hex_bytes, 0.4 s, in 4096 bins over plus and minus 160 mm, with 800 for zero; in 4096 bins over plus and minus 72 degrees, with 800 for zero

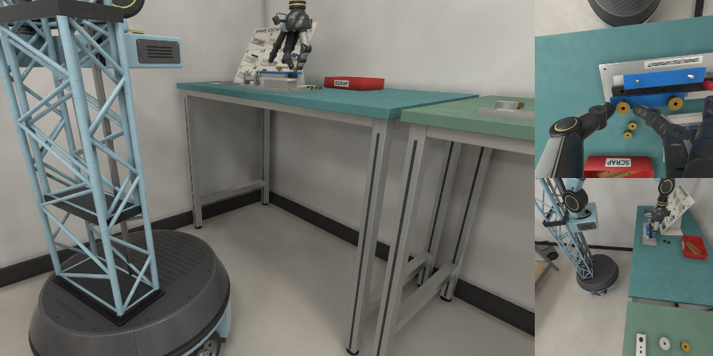R 104 0 1231, 0 100 -1, -52 1 86, 29, tips 0 -27 176, 30 125 157, 0 25 178, -30 122 159. Base. Camera 951, 0 35 94, 100 -1 0

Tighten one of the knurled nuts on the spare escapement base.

8027F88168037FF6CDCFB800800800800800800800800800800800800800800800
